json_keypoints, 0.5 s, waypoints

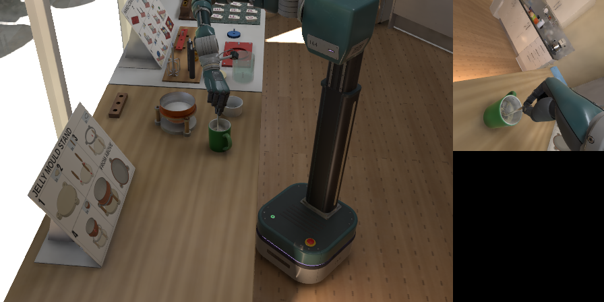R 474 -127 151, 24 9 -97, 30 94 16, 0, tips 15 42 124, 17 53 126, 6 45 62, -10 43 56, -22 42 51. Base. Camera 1513 923 1168, -56 -54 -63, -70 71 2
{"arm": {"points": [445.1, -137.4, 267.2, 471.4, -136.0, 149.7, 477.3, -117.1, 152.9], "thumb": [15.0, 42.2, 124.1], "index": [16.7, 53.3, 125.9], "middle": [6.3, 44.8, 62.4], "ring": [-10.0, 43.1, 55.8], "little": [-21.9, 42.0, 51.2]}, "base": [0.0, 0.0, 0.000]}

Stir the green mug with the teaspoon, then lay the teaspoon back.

{"arm": {"points": [438.9, -122.8, 266.6, 465.0, -121.6, 149.1, 471.0, -102.4, 152.4], "thumb": [20.4, 63.9, 114.3], "index": [20.6, 31.0, 115.5], "middle": [6.3, 44.8, 62.3], "ring": [-10.0, 43.3, 55.6], "little": [-21.5, 42.0, 51.3]}, "base": [0.0, -0.1, 0.000]}
